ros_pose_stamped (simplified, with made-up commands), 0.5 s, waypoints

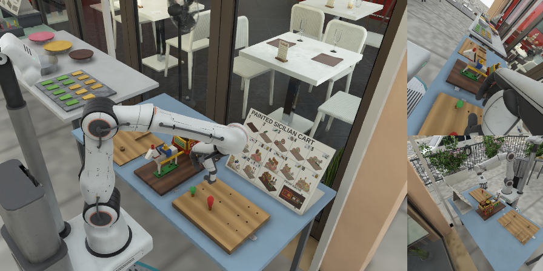R 425 -124 147, -1 1 -100, 21 98 0, 21, tips 23 36 155, 24 96 156, 9 62 105, -14 57 94, -30 55 85. Base. Camera -287 -797 1048, 59 56 -59, 71 -71 3
pose: {position: {x: 0.4246, y: -0.1236, z: 0.1466}, orientation: {x: -0.107, y: -0.994, z: -0.003, w: 0.005}}
gripper: {position: 0.0215}
thumb: {thumb_x: 0.0234, thumb_y: 0.0364, thumb_z: 0.1549}
index: {index_x: 0.0239, index_y: 0.0962, index_z: 0.1562}
middle: {middle_x: 0.0091, middle_y: 0.0620, middle_z: 0.1050}
ring: {ring_x: -0.0138, ring_y: 0.0573, ring_z: 0.0938}
little: {little_x: -0.0305, little_y: 0.0550, little_z: 0.0849}
base: {forward: 0.0000, left: 0.0000, turn_left: 0.000}

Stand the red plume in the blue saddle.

pose: {position: {x: 0.4202, y: -0.1825, z: 0.0985}, orientation: {x: -0.130, y: -0.992, z: 0.004, w: 0.003}}
gripper: {position: 0.0212}
thumb: {thumb_x: 0.0235, thumb_y: 0.0366, thumb_z: 0.1549}
index: {index_x: 0.0236, index_y: 0.0959, index_z: 0.1562}
middle: {middle_x: 0.0091, middle_y: 0.0620, middle_z: 0.1051}
ring: {ring_x: -0.0139, ring_y: 0.0576, ring_z: 0.0933}
little: {little_x: -0.0302, little_y: 0.0550, little_z: 0.0850}
